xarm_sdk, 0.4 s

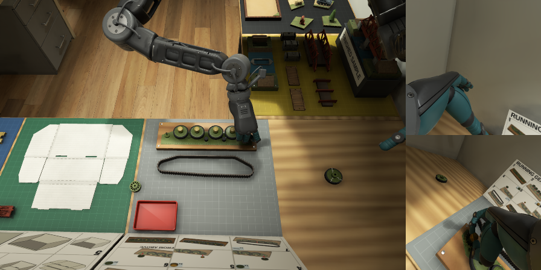R 497 -61 34, 0 -1 -100, 97 25 0, 0, tips 9 36 107, 27 56 107, 7 45 70, -11 42 62. L 750 164 371, 59 -51 -63, -73 -67 -15, 96, tips 15 12 123, 21 -106 124, 4 -106 125, -13 -107 122. Base. Camera 926 -165 748, -52 -3 -86, -2 100 -2
right.set_servo_cartesian([497.5, -60.7, 34.1, -179.9, 0.5, 104.5])
right.set_gripper_position(0)
right.move_thumb(9.3, 35.8, 107.1)
right.move_index(26.8, 55.9, 107.1)
right.move_middle(6.7, 44.5, 69.6)
right.move_ring(-10.7, 41.7, 61.8)
left.set_servo_cartesian([750.4, 164.4, 370.7, -167.0, -49.6, -57.5])
left.set_gripper_position(850)
left.move_thumb(15.0, 12.0, 123.1)
left.move_index(21.1, -105.6, 124.2)
left.move_middle(4.0, -106.2, 125.3)
left.move_ring(-12.6, -106.9, 121.5)
base.move(0.0, 0.0, 0.0)

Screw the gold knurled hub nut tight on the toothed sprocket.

right.set_servo_cartesian([497.6, -60.0, 34.6, -179.9, 0.5, 104.5])
right.move_thumb(17.8, 40.9, 103.6)
right.move_index(21.2, 52.0, 104.5)
right.move_middle(6.7, 44.5, 69.8)
right.move_ring(-10.7, 41.7, 61.4)
left.set_servo_cartesian([750.5, 164.5, 370.9, -167.0, -49.6, -57.6])
base.move(-0.1, 0.0, 0.0)
